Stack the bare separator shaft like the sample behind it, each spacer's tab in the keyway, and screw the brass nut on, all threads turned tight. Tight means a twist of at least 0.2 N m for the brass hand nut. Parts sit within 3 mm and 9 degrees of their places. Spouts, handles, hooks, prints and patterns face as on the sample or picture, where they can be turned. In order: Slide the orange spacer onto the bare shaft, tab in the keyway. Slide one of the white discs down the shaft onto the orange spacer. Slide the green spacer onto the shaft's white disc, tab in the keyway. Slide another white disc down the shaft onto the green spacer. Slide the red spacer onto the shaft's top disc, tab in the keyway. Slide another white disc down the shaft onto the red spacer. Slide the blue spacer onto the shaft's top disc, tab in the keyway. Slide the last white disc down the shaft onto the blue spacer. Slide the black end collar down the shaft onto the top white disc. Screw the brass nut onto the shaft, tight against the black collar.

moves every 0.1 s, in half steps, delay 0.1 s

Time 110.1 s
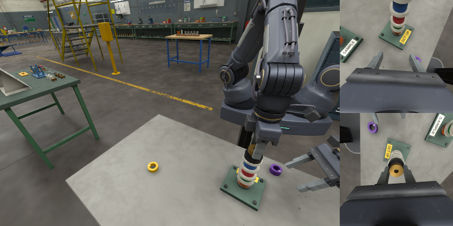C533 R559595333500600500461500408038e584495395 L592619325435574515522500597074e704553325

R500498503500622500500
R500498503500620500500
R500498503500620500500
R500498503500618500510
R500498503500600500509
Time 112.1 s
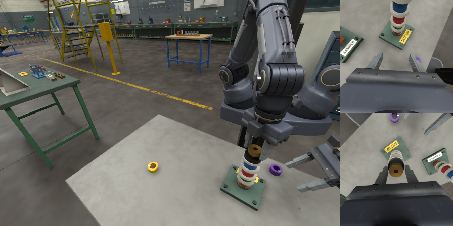C533 R559595332500600500549500413047e575494397 L592619325435574515522500598074e704553325

R500498503500380500500
R499498502500380500500
R498500503500380500500
R499500504500380500500
R500498503500378500500e468506500
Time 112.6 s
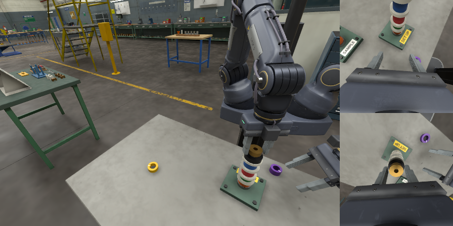C533 R559595332500600500600500506047e563494399 L592619325435574515522500598074e704553325

R500498503500380500500
R500498503500380500500
R499500502500380500500
R499500502500380500500
R499498502500378500500
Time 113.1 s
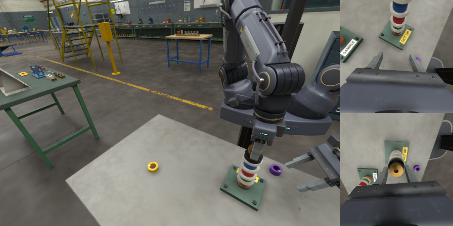C533 R559595332500600500539500592047e554495400 L591619325435574515522500598074e704553325

R500498503500380500500
R500500503500380500500
R500500503500376500500
R500498503500378500500e477512498
R499498502500378500500
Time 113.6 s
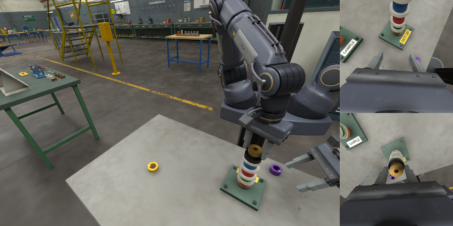C533 R559595333500600500434500576047e546498400 L591619325435574515522500598074e704553325

R499498502500384500486
R499500502500402500500
R500500503500426500500
R500500503498458499500
hold
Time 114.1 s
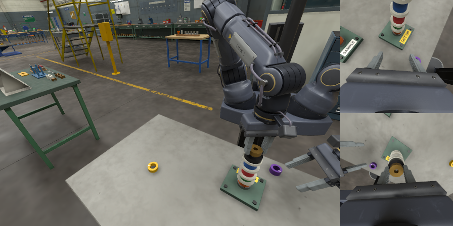C533 R559595332500600500400500499038e540501400 L591619325435574515522500598074e704553325

hold
R500498503501500498493
R500498503500500500504
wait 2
R500500503500528500500
R500500503500560500500
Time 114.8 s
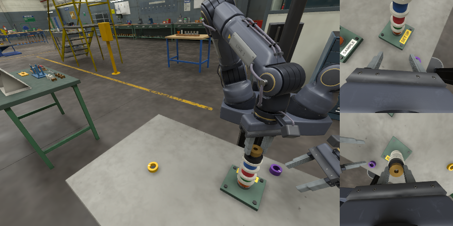C533 R559595332500600500400500498038e539502400 L591619325435574515522500597074e704553325

R500500503500590500500
R500500503500606500500
R500500503500616500500
R500500503500620500500
R500500503500622500500e534486497
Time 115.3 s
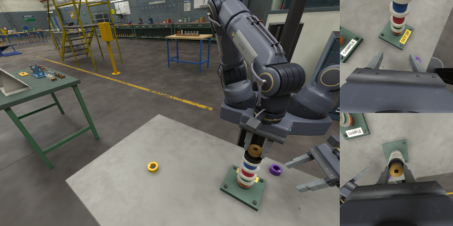C533 R559595332500600500437500578038e544499400 L591619325435574515522500597074e704553325

R500500503500618500500
R500500503500622500500
R500500503500622500500
R502500501500622500500
R502500501500620500500
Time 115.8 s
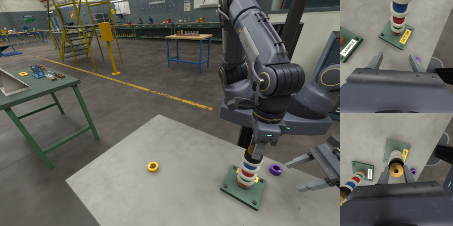C533 R559595333500600500542500591038e553496400 L591619325435574515522500597074e704553325

R502500501500618500500
R502500501500618500500
R502500501500622500500e543494494
R502500501500622500500
R502500501500622500500
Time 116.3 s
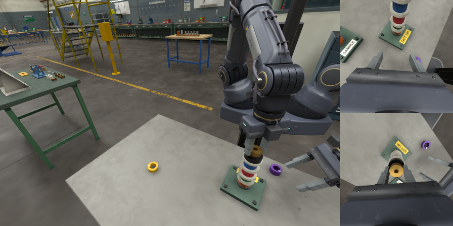C533 R559595333500600500600500503038e562494399 L591619325435574515522500597074e704553325

R500500503500622500500
R499500502500618500500
R499500502500622500500
R499500502500622500500
R500500503502618501500
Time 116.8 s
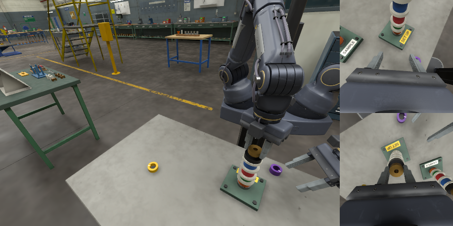C533 R559595333500600500546500411038e573494397 L592619325435574515522500598074e704553325

R500500503502620501500e554512487
R500500503500622500500
R500500503500622500500
R500500503500620500500
R500500503500622500500
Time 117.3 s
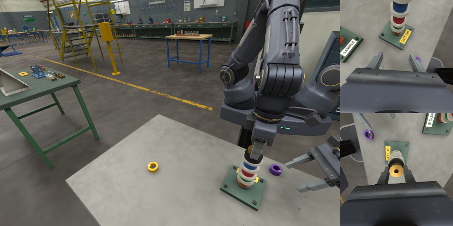C533 R559595332500600500441500419038e586496395 L591619325435574515522500597074e704553325

R500500503501622498500
R500500503501620498500
R500500503500616500510e551530480
R500498503500598500509
R500498503501570498500
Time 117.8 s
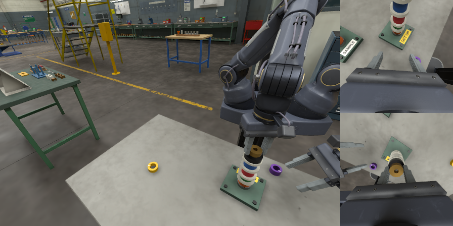C533 R559595332500600500401500514038e599502391 L591619325435574515522500597074e704553325

R500498503500514500500
R500498503500458500500
R498500503500414500500
R498500503501392498500
R498500503501380498500
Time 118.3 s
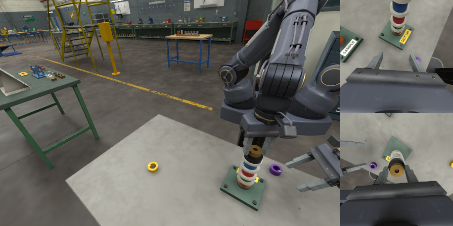C533 R559595332500600500400500492047e599502391 L592619325435574515522500597074e704553325

R499498502500378500500
R499498502498380499500
R500498503498380499500e454486509
R499498502500380500500
R500498503500378500500
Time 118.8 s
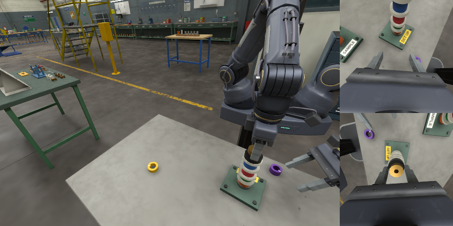C533 R559595332500600500463500407047e585496394 L592619325435574515522500598074e704553325

R499498502500378500500
R498500503500380500500
R499500504500382500500
R500498503500380500500
R499498502500380500500
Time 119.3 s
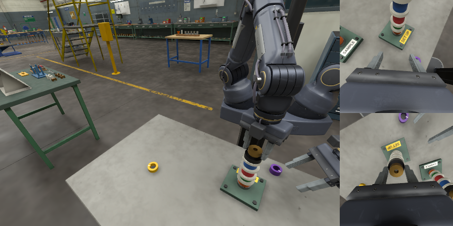C533 R559595333500600500567500426047e573494397 L592619325435574515522500598074e704553325

R499498502500380500500
R500498503500380500500
R500500503500380500500
R500500503500378500500e468506500
R500500503501380498500
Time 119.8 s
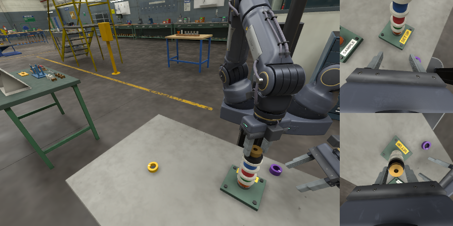C533 R559595332500600500596500527047e561494399 L592619325435574515522500598074e704553325

R500498503500378500500
R498498503500380500500
R499498502500380500500
R499498502500380500500
R500498503500380500500
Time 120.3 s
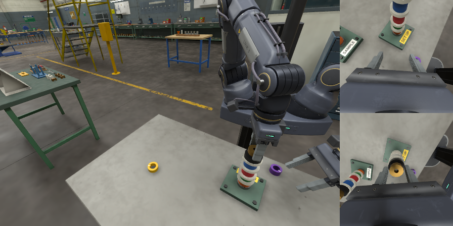C533 R559595332500600500518500598047e552496399 L591619325435574515522500598074e704553325

R500500503500380500500
R500500503500382500500
R499500502500380500500e476512500
R499498502498378499500
R500498503498382499486
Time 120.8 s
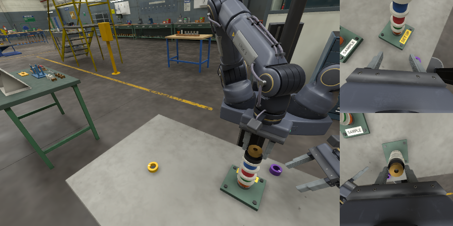C533 R559595332500600500420500560047e544499400 L591619325435574515522500598074e704553325

R500498503500400500500
R500500503500426500500
R499500502500458500500
hold
hold
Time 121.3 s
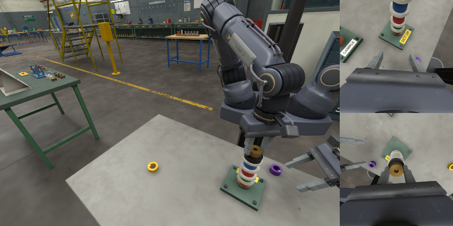C533 R559595333500600500400500496038e539502400 L591619325435574515522500597074e704553325

R500500503500500500494
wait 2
R500500503500524500500
R500500503500552500500
R500500503500580500500
R500500503500600500500
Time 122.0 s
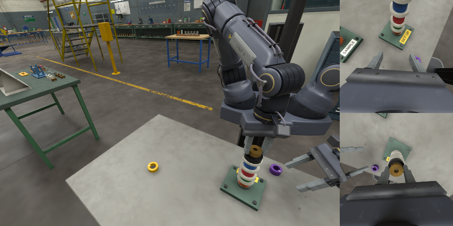C533 R559595333500600500402500521038e540501400 L591619325435574515522500597074e704553325

R500500503500610500500
R500500503500612500500
R500500503500614500500e532488496
R500500503500614500500
R500500503500614500500
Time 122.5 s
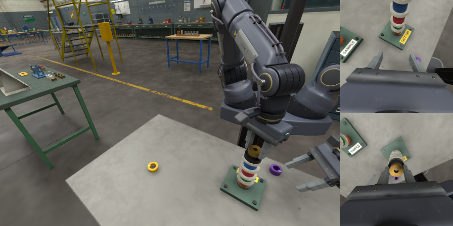C533 R559595333500600500467500594038e547498400 L591619325435574515522500597074e704553325

R500500503500612500500
R500500503500614500500
R500500503500614500500
R500500503500614500500
R500500503500614500500
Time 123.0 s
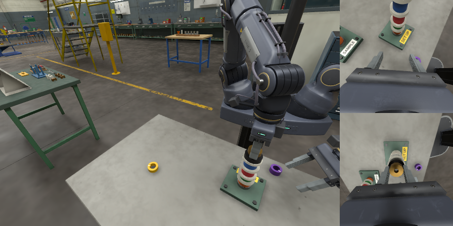C533 R559595332500600500565500576038e555496399 L591619325435574515522500597074e704553325

R500500503500614500500e539494493
R500500503500614500500
R500500503500612500500
R500500503500612500500
R500500503500606500500
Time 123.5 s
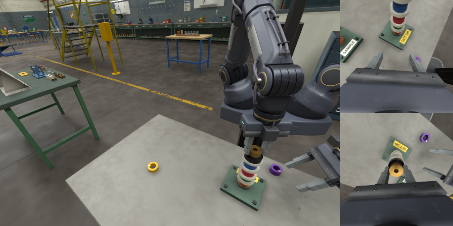C533 R559595332500600500598500482038e564494398 L591619325435574515522500597074e704553325

R500500503500596500500
R500500503500580500500
R500500503500558500500
R500500503500548500500
R500500503500544500500
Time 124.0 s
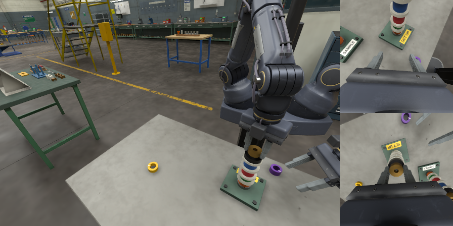C533 R559596332500600500561500421038e571494397 L591619325435574515522500597074e704553325

R500500503500542500500
R500500503500542500500
R500500503500542500500
R500500503500542500500e525506493
R500500503500542500500
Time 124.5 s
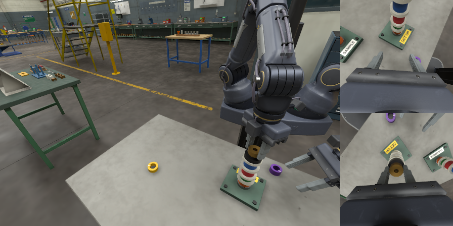C533 R559596332500600500526500403038e575494397 L591619325435574515522500597074e704553325

R500500503500542500500
R500500503500532500500
R500500503500520500500
R500500503500516500500
R500500503500516500500
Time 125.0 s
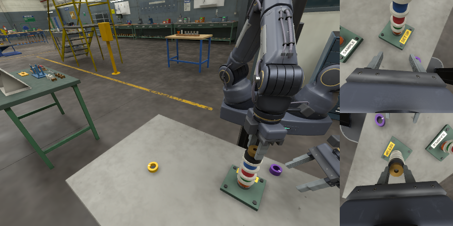C533 R559596333500600500498500400038e580495396 L591619325435574515522500597074e704553325

R500498503500498500500
hold
hold
hold
hold
R499498502500510500500
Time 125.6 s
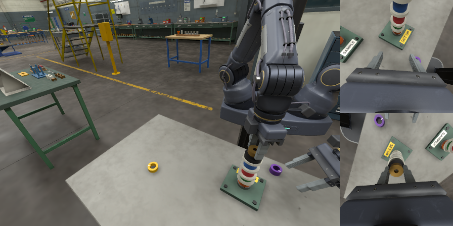C533 R559596333500600500497500400038e580495396 L592619325435574515522500598074e704553325

R499498502500522500500
R499498502500528500500
R499498502500528500500
R499498502500524500500
R499498502500520500500
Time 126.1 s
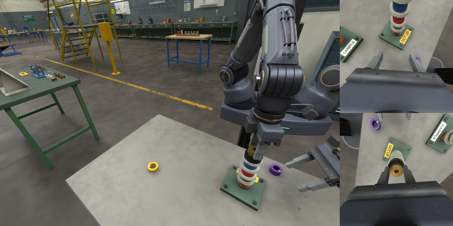C533 R559596332500600500482500402038e582495395 L592619325435574515522500598074e704553325

R499498502500514500500
R500498503500510500500
hold
hold
R500498503500506500514
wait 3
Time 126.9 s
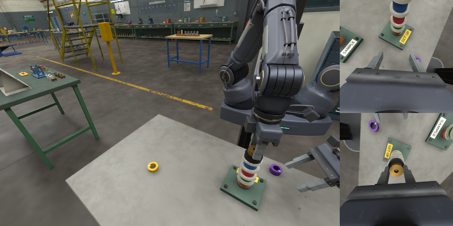C533 R559596333500600500476500403038e582495395 L591619325435574515522500597074e704553325

hold
hold
R498494503500502500528
R498484503
R495464507
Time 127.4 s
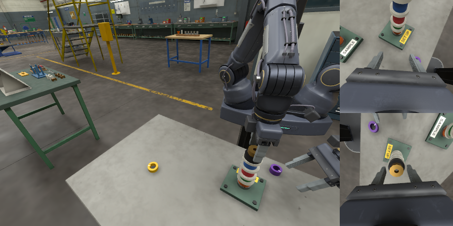C533 R559595333500600500474500403066e583495395 L592619325435574515522500597074e704553325

R492444514
R485434531
R471432551
R468442558
R469452554
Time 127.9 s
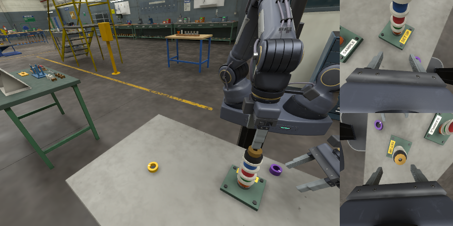C533 R556581338500600500474500403080e580490406 L592619325435574515522500597074e704553325

R477466543
R486478527
R491488516
hold
hold
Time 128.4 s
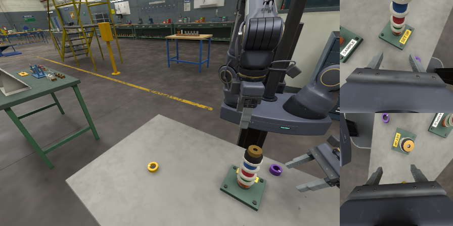C533 R551573348500600500474500403080e575486417 L591619325435574515522500597074e704553325

R500498503
hold
hold
hold
hold
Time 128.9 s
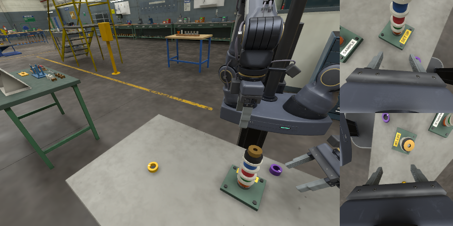C533 R551573348500600500474500404080e575486417 L591619325435574515522500597074e704553325

hold
hold
hold
hold
hold
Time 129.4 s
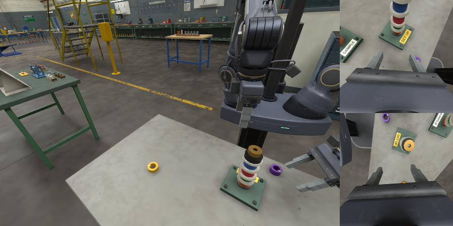C533 R551573348500600500474500404080e575486417 L591619325435574515522500597074e704553325

done
